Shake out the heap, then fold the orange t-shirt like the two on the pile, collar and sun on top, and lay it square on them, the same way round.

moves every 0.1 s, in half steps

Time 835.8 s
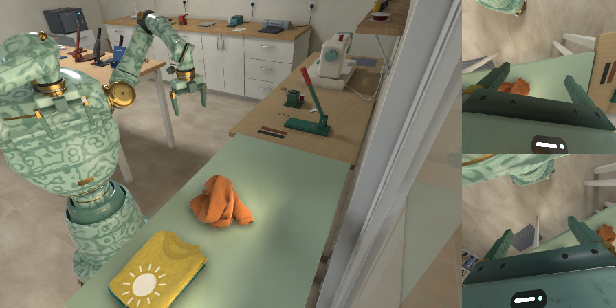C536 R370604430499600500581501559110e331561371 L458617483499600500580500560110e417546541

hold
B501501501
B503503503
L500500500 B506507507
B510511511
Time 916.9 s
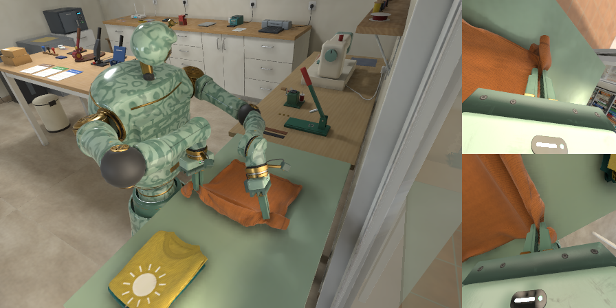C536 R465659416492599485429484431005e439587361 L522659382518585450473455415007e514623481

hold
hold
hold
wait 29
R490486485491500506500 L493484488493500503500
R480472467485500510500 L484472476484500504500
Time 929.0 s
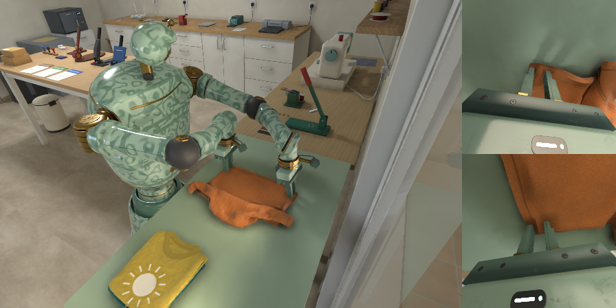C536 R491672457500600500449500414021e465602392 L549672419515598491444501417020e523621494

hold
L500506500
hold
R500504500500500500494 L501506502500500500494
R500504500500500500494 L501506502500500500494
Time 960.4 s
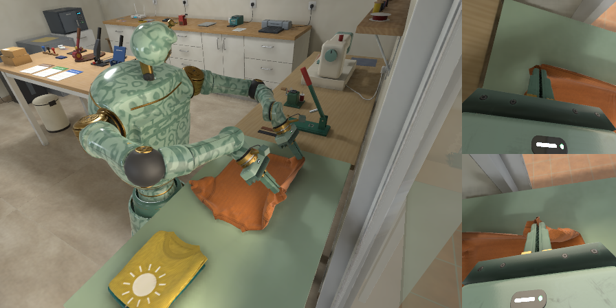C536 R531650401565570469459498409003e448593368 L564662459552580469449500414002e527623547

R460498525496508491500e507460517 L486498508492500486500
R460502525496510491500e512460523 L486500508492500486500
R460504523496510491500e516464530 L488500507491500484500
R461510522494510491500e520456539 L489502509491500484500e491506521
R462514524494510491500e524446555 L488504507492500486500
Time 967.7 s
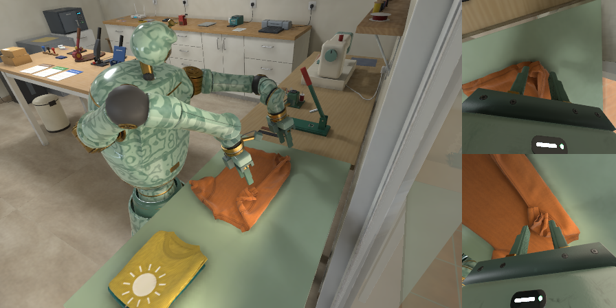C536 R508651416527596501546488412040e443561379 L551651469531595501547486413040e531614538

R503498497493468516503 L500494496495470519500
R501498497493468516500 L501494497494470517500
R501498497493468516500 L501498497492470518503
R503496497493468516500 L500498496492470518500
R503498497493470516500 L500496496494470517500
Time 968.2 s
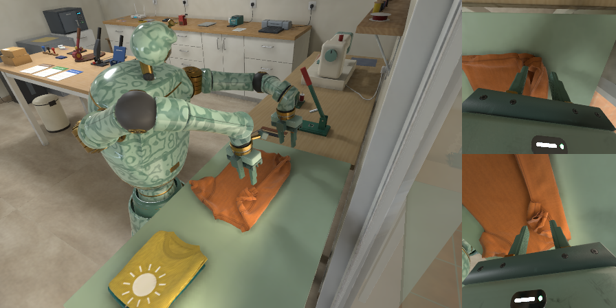C536 R509650415512599502572493431043e447565381 L552650467513599503572492431043e531610536

R501498497495470515500 L500496496494470517500
R501498497495470515500 L500498496496472517500
R499500498497482510500 L500498496497482510500
R499500498499494503500 L499498498
hold
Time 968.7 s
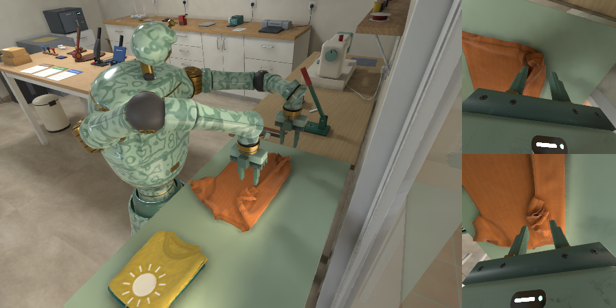C536 R510650415500600501586501449043e451567384 L553650466500600501586500449043e532609534

hold
R503500497500512500500 L498502494500506500500
R506502493498524501496 L497506488498512501496
R505504491498530501500 L498508486500514500500
R505506491500530500500 L499510487500514500500
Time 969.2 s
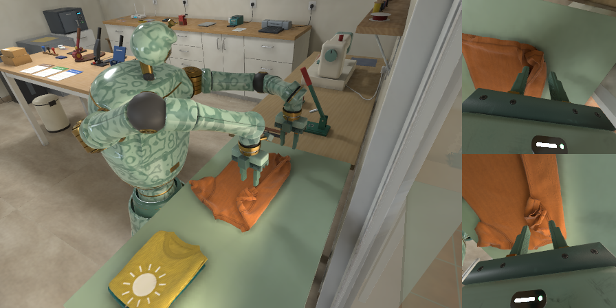C536 R511651413500600500577500437039e451567385 L552651464500600500582500443039e532610532

R505508491499530498500 L497512486500514500500
R505510491499530498495 L497514488500512500496
R504512494500528500500 L498514490500512500500
R503514497500528500497 L498514490500514500500
R503516497500530500500 L497516493500514500500
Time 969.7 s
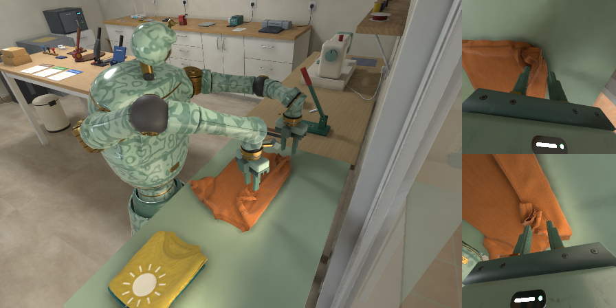C536 R512654411500600500557500418031e452569385 L552655461500600500574501433035e532613529

R502516495500530500500e507504508 L498516494500512500496
R501516497500528500500 L498518496498512501500
R500516500500526500497 L499520498498512501500
R500520500500520500500 L500520500499510498500
R500522500499512498500e505518491 L500522500
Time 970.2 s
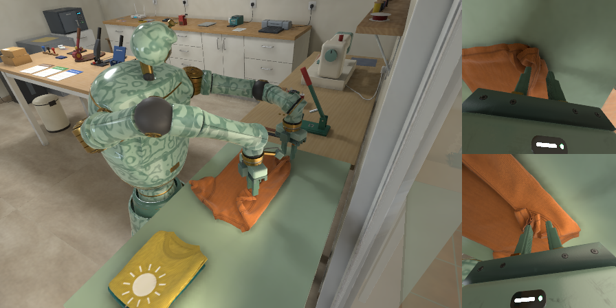C536 R513658411499600500536500407028e454571386 L552660460499600500567500426031e531618528

R498526501e504526488 L497524499500502500500
R497530499e506528489 L498526501e495524498
R498536501e509526496 L500528500
R501536502 L498530501
R501520502 L498518501
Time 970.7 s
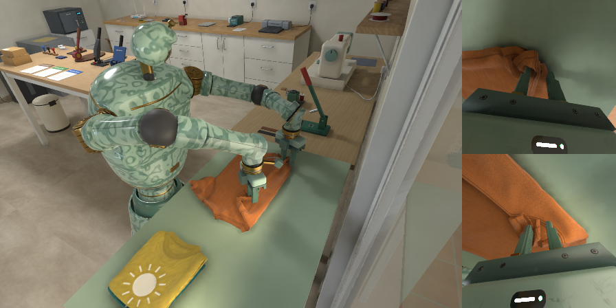C536 R513668411500600499533499406028e456578384 L552668460499600500566501425031e530623528

L498504501
hold
hold
R499500498500500500488 L500500500500500500490
L500498500500500500490
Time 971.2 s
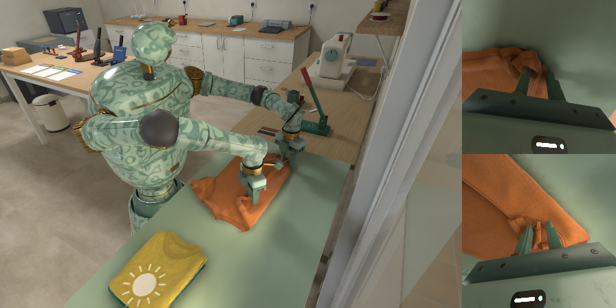C536 R513669411500600499533499406028e456578384 L552669460499600500566500425031e529624528

R498498501 L498498501500500500490
hold
L498500501500500500497
hold
R500500500500500500485 L500498500500500500493
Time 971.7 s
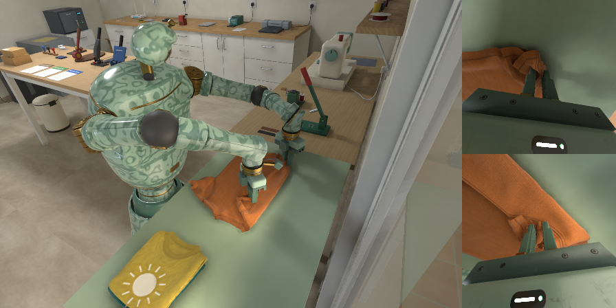C536 R513669411500600499533499406016e456578384 L552669460499600500566501425014e529624528

L500498500500500500493
hold
R498498501
hold
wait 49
R502484495499492498500 L502492499499498498500
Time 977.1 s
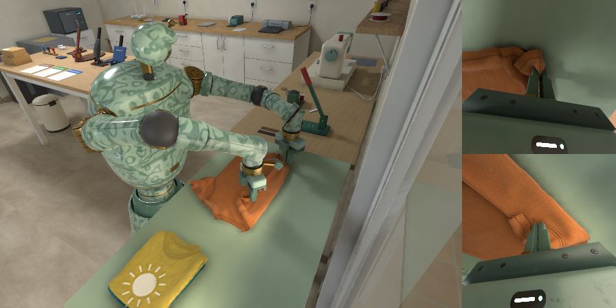C536 R513669410500600499534499406002e456578384 L552669460499600500566501425005e530624528

R504468490499486498500 L507484497499496498500
R506460487499482498500 L509482496500494500500
R508462488498482496500 L509484496500494500500
R510466487497482497500 L509486496500494500500
R512466487497482497500 L509488496500494500500
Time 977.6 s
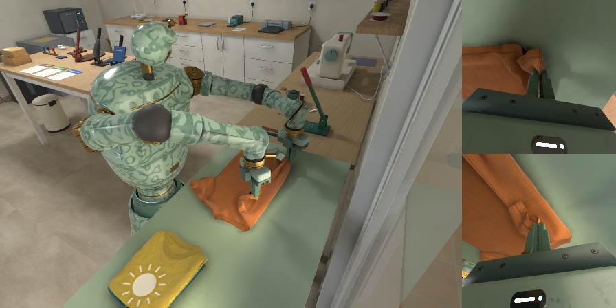C536 R515659407503600498549497413002e454574383 L555665458500600500570500429005e530621526

R514468486498480496500 L511490495
R513472484497480497500 L511492495501496497500
R515474483497480497500 L511494495501492497500
R517474484494478496500 L512496497500492500500
R519476484494478496500 L513496495500494500500
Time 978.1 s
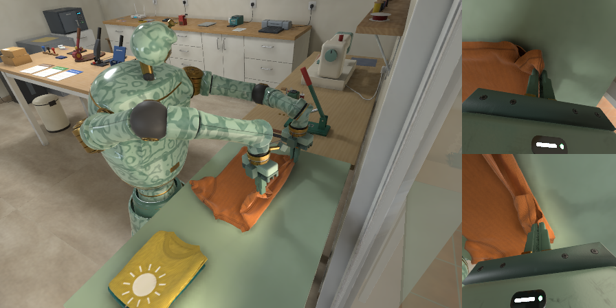C536 R520652402507600495565492424002e452571383 L558663457500600500574500433005e531619524

R520476481494478496500 L513496495500494500500
R524478479494478496500 L513496495500492500500
R526478479494478496500 L513496495500492500500
R526480479494478496500 L515496494499494498500
R528482478495478493500 L515498494499494498500
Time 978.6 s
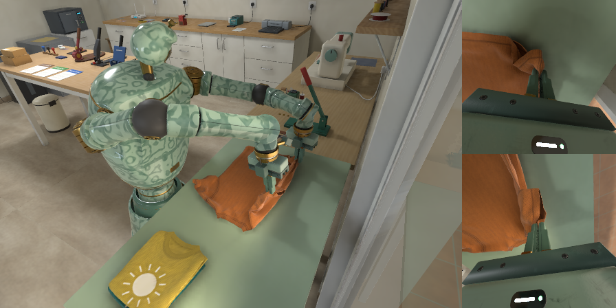C536 R527646397511599493579486440002e453571384 L562663455500600500578500437005e531618520

R530484477495480493500 L515498494500492500500
R530486477494480496500 L515498494500492500500
R518490486 L509498496
R506496498497496499500
hold
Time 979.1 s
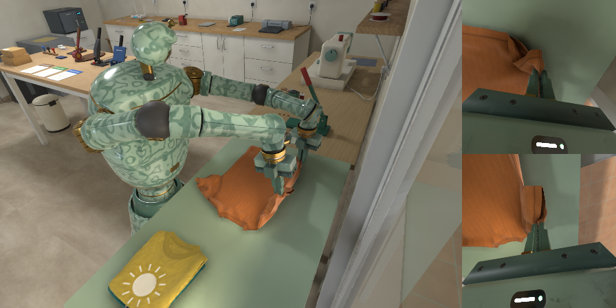C536 R532644393515599491585483450002e455573385 L565663454500600500580500441005e530618518

R498498501
hold
hold
hold
hold
L500498500
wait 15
L502508499
L505518496500500500503
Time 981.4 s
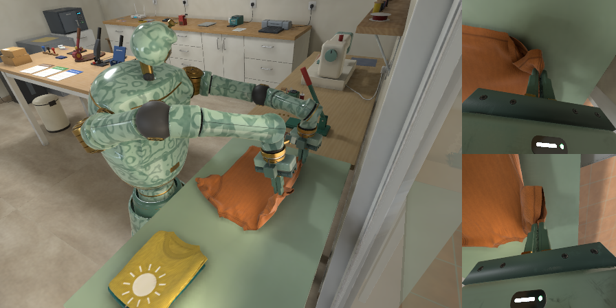C536 R531644393515598491585483449002e455573385 L565663454500600500580500441005e530618517

L505520496
L502516499500500500524
L500510500
L501504502
L502496504
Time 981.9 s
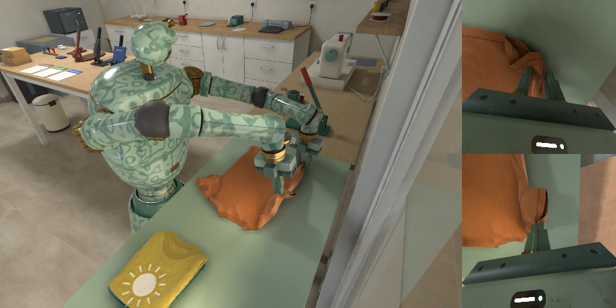C536 R532644393515598491585483449002e455573385 L566667454500600500581500441030e530620516

L500490506
L501484508
L503478512500500500503
L505468513
L506464515
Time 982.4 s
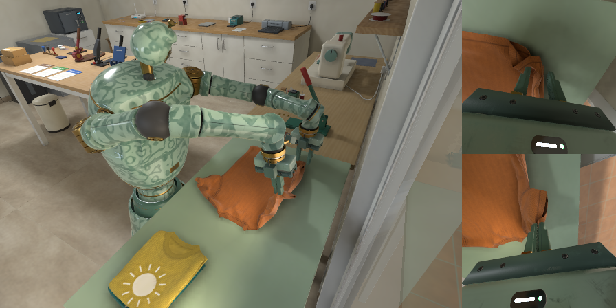C536 R532644393515598491585483449002e455573385 L567663456500600500580500441033e530618518

L502474510
hold
hold
hold
hold
hold
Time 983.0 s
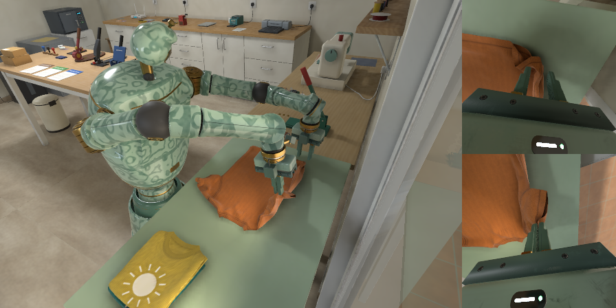C536 R531644393515598491585483449002e455573385 L568660457500600500581500441033e531616519

L502502504500488500497
L505508507498476501495
L506512509498470501500
L505514507500470500500
L502516504502472499500
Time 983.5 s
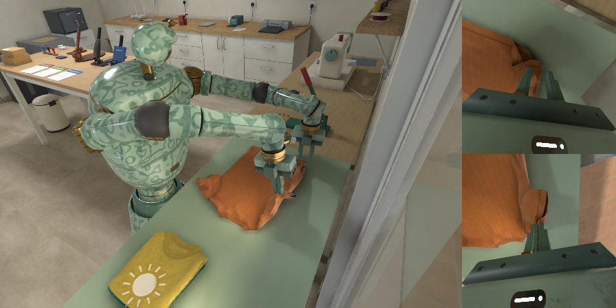C536 R532644393515598491585483449002e455573385 L569662459500600500592500461028e531616520

L501518502500478500500
L498522501500488500500
L499524503
L498528501
L500528500
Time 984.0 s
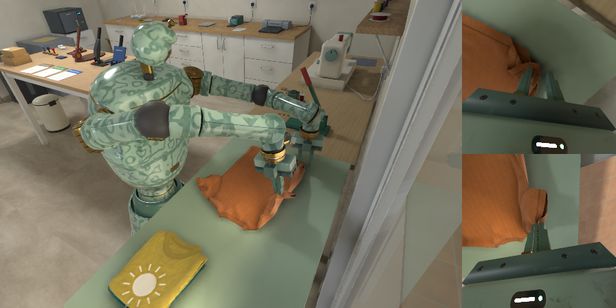C536 R532644393515598491585483449002e455573385 L569669459500600500595500468028e530619520

L500518500
hold
hold
L498498501500500500486
hold
hold
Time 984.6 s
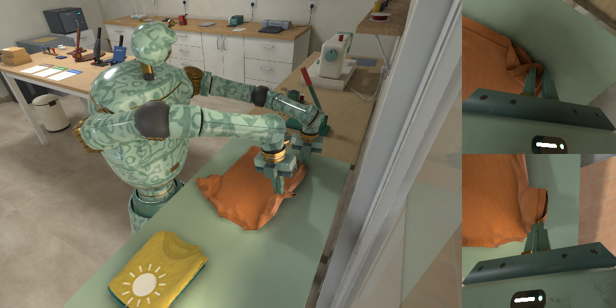C536 R532644393515598491585483449002e455573385 L569671459500600500595500468014e530621520

hold
L498498501500500500493
L500500500500500500493
L500500500499500498495
hold
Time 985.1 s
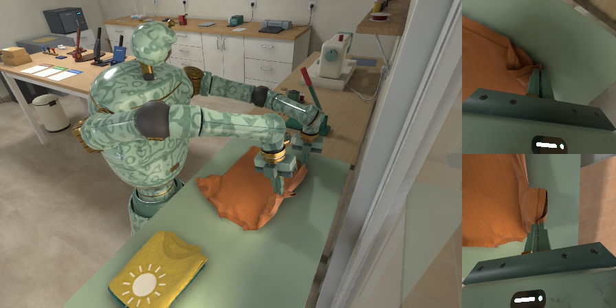C536 R531644393515598491585483449002e455573385 L569671459500600500595500468003e530621520

L499498503500500500500
hold
hold
hold
L504486498
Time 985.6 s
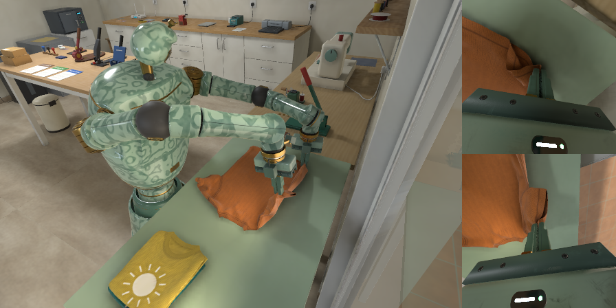C536 R531644393515598491585483449002e455573385 L569671459500600500595500468003e530621520

L508476499
L510474498
L513480499499502498500
L519484499498508494500
L523486497496512491500
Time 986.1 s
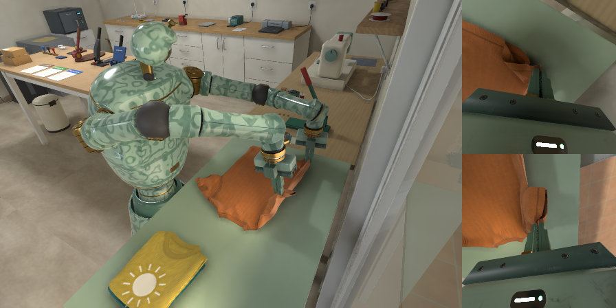C536 R532644393515598491585483449002e455573385 L573665458502600499593497464003e530618519

L525490498495514489500
L527492498495514487500
L530494499493514488500
L530494499494512490500
L519496499497508493500
